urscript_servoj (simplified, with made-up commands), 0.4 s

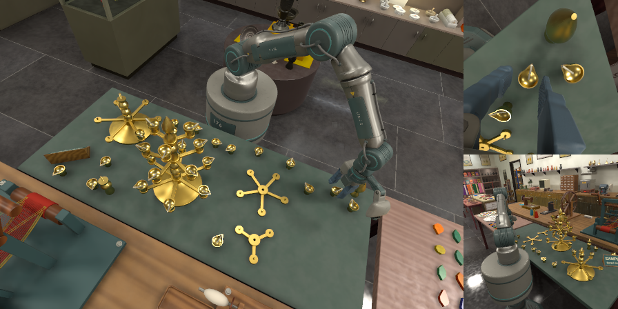R joints -72 48 87 -1 44 113, 224 601 46, 2 2 -100, 64 77 3, 50. Torso joints 158. Base. Camera 869 425 878, -53 -26 -81, -54 83 9
servoj([-1.2624, 0.8300, 1.5138, -0.0144, 0.7689, 1.9682])
rq_move(114)
set_torso([0.158])
set_base([0.000, 0.000, 0.0000])

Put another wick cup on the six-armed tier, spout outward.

servoj([-1.2638, 0.8716, 1.5270, -0.0138, 0.7148, 1.9610])
rq_move(131)
